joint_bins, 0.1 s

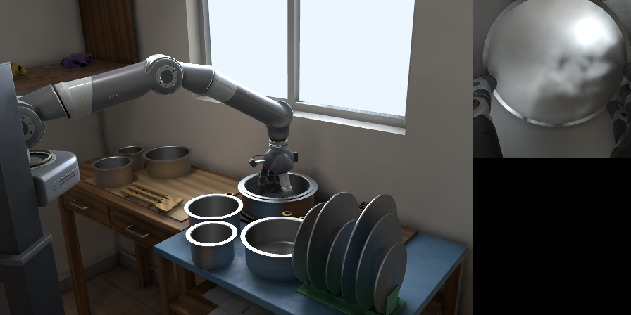R joints 53 72 -2 49 -18 69 -102, 496 -596 51, -1 -1 -100, 88 48 -1, 152, tips 0 -89 176, 30 98 172, 0 102 170, -30 95 173. Torso joints 789. Base. Camera -953 -818 721, 91 23 -34, 23 -97 -4

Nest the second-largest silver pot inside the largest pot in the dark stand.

128 128 128 127 128 128 128 232 128 134 128 128 128 128 128 128 128 128 128 128 128 128 128 128
